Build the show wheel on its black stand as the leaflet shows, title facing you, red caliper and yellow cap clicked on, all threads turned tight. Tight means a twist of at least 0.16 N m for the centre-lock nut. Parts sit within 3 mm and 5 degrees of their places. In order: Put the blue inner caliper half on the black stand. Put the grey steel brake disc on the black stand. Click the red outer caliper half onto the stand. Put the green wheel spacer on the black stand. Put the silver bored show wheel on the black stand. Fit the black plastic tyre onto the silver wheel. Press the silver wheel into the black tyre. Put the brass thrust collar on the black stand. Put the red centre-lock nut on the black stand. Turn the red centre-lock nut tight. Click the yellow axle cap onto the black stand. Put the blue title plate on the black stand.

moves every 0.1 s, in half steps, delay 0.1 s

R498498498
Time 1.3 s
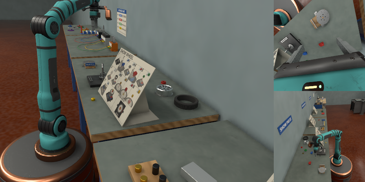C524 R419557676500600500501500600110

E503510
E511534
E520562
E526580
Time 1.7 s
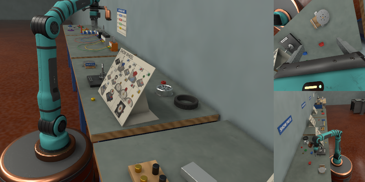C524 R419557676500600500501500600110

E525575
E517551
hold
hold
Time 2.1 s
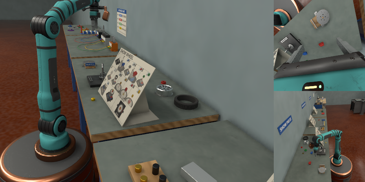C524 R419557676500600500501500600110

hold
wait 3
E500497
E500478
E500448
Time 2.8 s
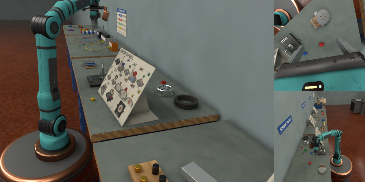C524 R419557676500600500501500600110

E500417
E500401
E500407
E500434
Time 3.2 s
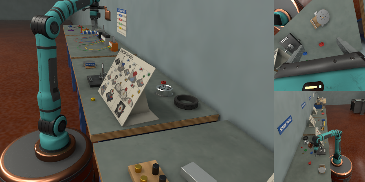C524 R419557676500600500501500600110

hold
hold
hold
hold
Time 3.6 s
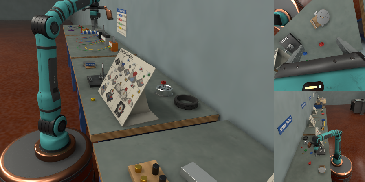C524 R419557676500600500501500600110

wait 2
E500501
E504514
E512541
E522575
E530605
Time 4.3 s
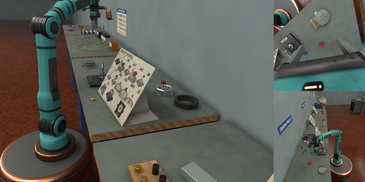C524 R419557676500600500501500600110

E534619
E533615
E526592
E516558
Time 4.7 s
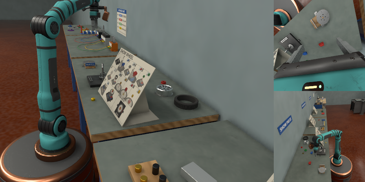C524 R419557676500600500501500600110

hold
hold
hold
hold
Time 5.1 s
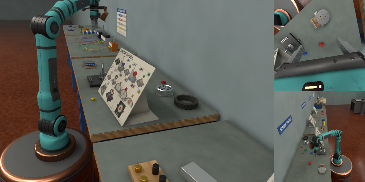C524 R419557676500600500501500600110

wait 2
R516496482500510496460
R534496466500522492460
R555504447500534488461
R567518436499542486500
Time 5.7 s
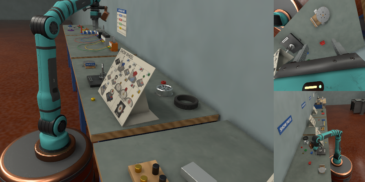C524 R423557673502600500508500600070

R573530432497546486500
R576538429495546485500
R576544429494546485500
R575548429493546483500
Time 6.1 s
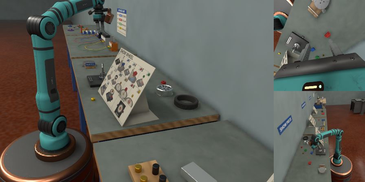C524 R436563661510599496535500594061

R575552427493548486500
R575554427492548486500
R574558427492548486500
R575560427491546485500
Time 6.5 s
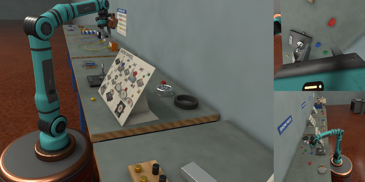C524 R448572650515598489558500581061

R572564426490546485500
R573566425487546487500
R572570425488548490500
R573574426487548490500
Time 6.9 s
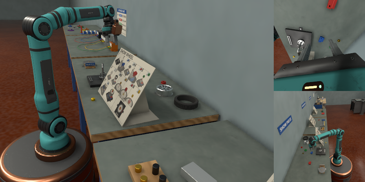C524 R460583639517596479577500564061

R572582425486548491500
R572588426487546491500
R570596428486544492500
R565604433486542492500
